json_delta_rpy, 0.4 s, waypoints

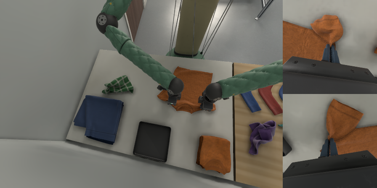R 758 -106 25, 8 0 -100, -100 0 -8, 4. L 758 84 24, 9 0 -100, 100 0 9, 4. Base. Camera 1038 -136 881, -32 -19 -93, -21 97 -13

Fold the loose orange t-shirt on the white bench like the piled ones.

{"right": {"position": {"x": 3.3, "y": 0.9, "z": -9.0}, "rotation": {"roll": 0.0, "pitch": 4.3, "yaw": 0.0}, "grip": 0.06}, "left": {"position": {"x": 2.2, "y": 0.1, "z": -9.9}, "rotation": {"roll": 0.1, "pitch": 4.4, "yaw": 0.0}, "grip": 0.00}}
